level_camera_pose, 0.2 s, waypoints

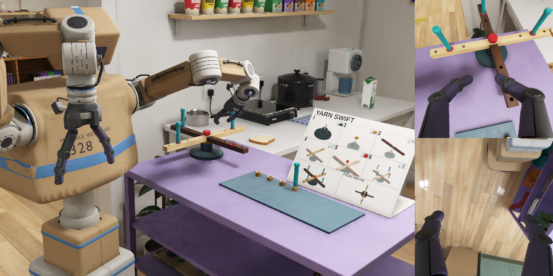R -257 379 979, 0 100 0, 55 0 83, 126, tips 0 -74 146, 0 74 147. L 71 501 1821, -36 72 59, 85 -1 53, 35, tips 0 26 146, 0 -26 147. Base. Camera 705, 0 30 95, 100 -1 0
R436595495500600500555500583126t500500500i500500500 L518625705464572559585499553035t500500500i500500500 B500500500

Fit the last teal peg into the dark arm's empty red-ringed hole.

L539629693483572567597499525036i500499499 B499500500
